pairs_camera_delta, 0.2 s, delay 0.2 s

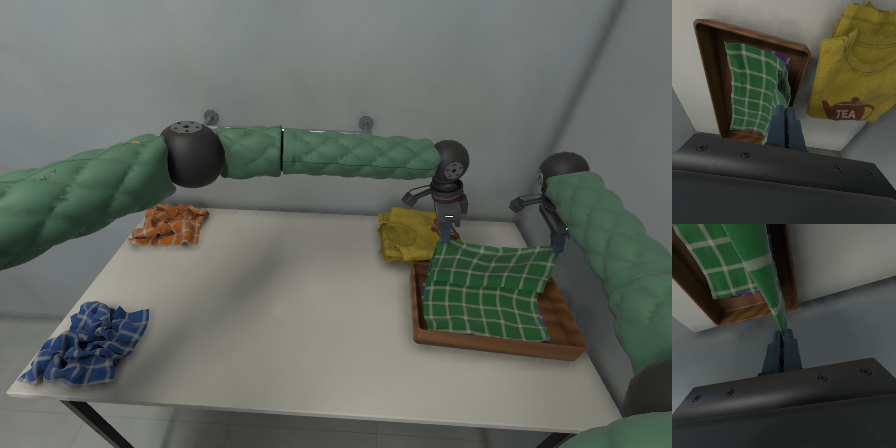R 530 54 810, 32 75 57, 11 -63 77, 3. L 269 31 830, 18 77 61, 12 -63 77, 2. Base. Camera 745, 2 -77 -64

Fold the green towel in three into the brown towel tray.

R: position x=+1 y=+10 z=+29 rotation rx=+1.6 ry=+0.3 rz=-0.2 grip=+3 | L: position x=+1 y=+10 z=+29 rotation rx=+1.7 ry=+0.4 rz=-0.4 grip=-2 | base forward=+0 left=+0 turn_left=+0.0
